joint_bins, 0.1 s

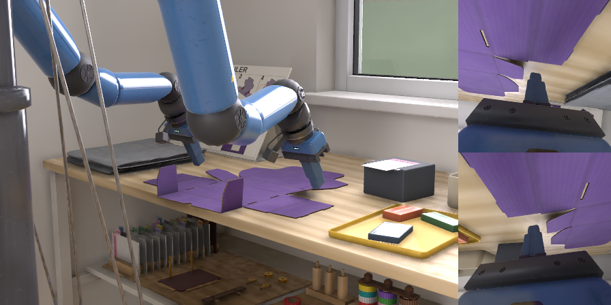R joints -4 15 82 -11 -71 20, 631 -212 818, 45 -14 -88, 26 97 -2, 0. L joints -3 34 53 5 -59 -13, 728 166 817, 46 -10 -88, 25 97 1, 0. Torso joints 689. Base. Camera -773 -809 1166, 85 50 -18, 50 -86 -1

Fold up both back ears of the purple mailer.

128 129 125 128 131 129 0 127 128 126 128 132 128 0 128 128 128 128
